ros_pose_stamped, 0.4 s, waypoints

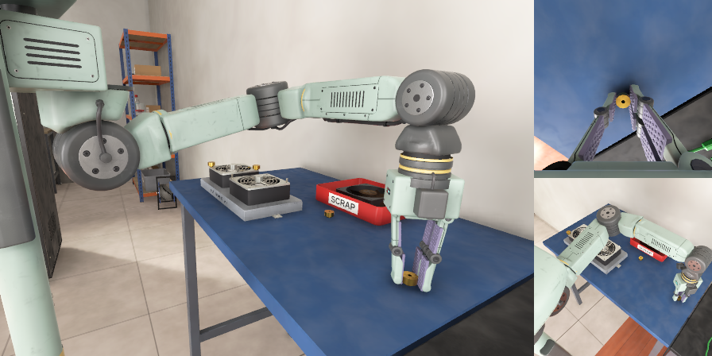R 517 -411 21, 0 0 -100, 60 -80 0, 20. Base. Camera 95 -542 255, 68 70 -24, 72 -69 1
pose: {position: {x: 0.5168, y: -0.4112, z: 0.0212}, orientation: {x: 0.949, y: 0.316, z: 0.000, w: 0.001}}
gripper: {position: 0.0203}
base: {forward: 0.0000, left: 0.0000, turn_left: 0.000}

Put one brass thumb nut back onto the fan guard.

pose: {position: {x: 0.5169, y: -0.4112, z: 0.0343}, orientation: {x: 0.949, y: 0.316, z: 0.000, w: 0.001}}
gripper: {position: 0.0107}
base: {forward: -0.0001, left: 0.0002, turn_left: 0.000}
